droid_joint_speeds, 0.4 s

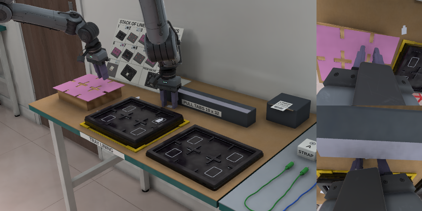R joints 10 0 -41 63 -19 -70 45, 366 -4 12, 0 0 -100, 24 -97 0, 39. L joints -27 40 -13 113 -38 -56 70, 268 299 102, 21 0 -98, 0 -100 0, 24. Torso joints 653. Base. Camera -727 -1087 732, 62 66 -42, 70 -71 -7

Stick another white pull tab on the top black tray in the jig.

[0.00, -0.03, -0.04, -0.01, 0.03, -0.01, 0.01, 0.59, 0.00, 0.00, 0.00, 0.00, 0.00, 0.00, 0.00, 0.75, 0.000, 0.000, 0.000, 0.000]
